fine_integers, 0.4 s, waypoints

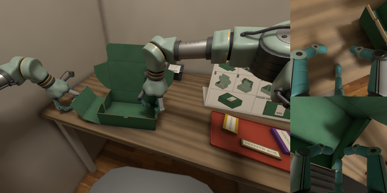R 496 33 879, 1 0 -100, 0 -100 0, 29, tips 0 -23 133, 19 11 132, -19 12 132. L 531 436 832, 32 -27 -91, -5 -96 27, 62, tips 0 39 141, 34 -20 141, -34 -20 141. Base. Head 8 38. Camera 108 16 1248, 77 11 -62, 14 -99 0
49589,3284,87937,31375,11,115,2915,0,-2331,13281,1916,1138,13200,-1885,1160,13186,53094,43577,83181,28246,-85,4695,6221,0,3872,14122,3414,-1957,14091,-3389,-1978,14094,0,0,0,1453,6718

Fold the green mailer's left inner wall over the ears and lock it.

49543,3082,86599,31390,-22,12,4768,0,-2339,13281,2918,1746,13898,-3385,1565,13985,53251,44128,84498,28242,-3,4629,6162,0,3832,14072,3414,-1941,14118,-3432,-2001,14164,2,1,1,1474,6717
